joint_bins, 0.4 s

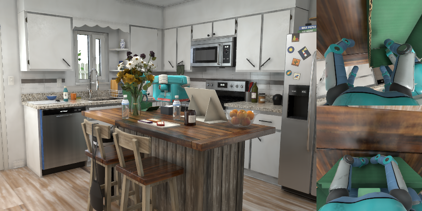R joints 102 39 -107 93 -73 62 111, 469 -126 959, 0 -1 -100, -71 70 -1, 11, tips 0 -12 118, 13 0 120, 0 13 119, -13 0 119. L joints 96 20 -81 101 -100 70 147, 378 -84 1007, 19 -24 -95, 72 69 -3, 88, tips 0 51 123, 50 0 123, 0 -50 123, -50 0 124. Torso joints 489. Base. Camera 2311 2411 1340, -65 -75 -12, -75 66 0

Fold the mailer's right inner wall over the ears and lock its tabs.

128 131 127 130 127 128 127 69 128 101 145 164 131 155 128 164 155 91 128 155 128 128 128 128 128 128 128 178 128 128 128 128 128 128 128 128 128 127 128 127 128 128 128 128
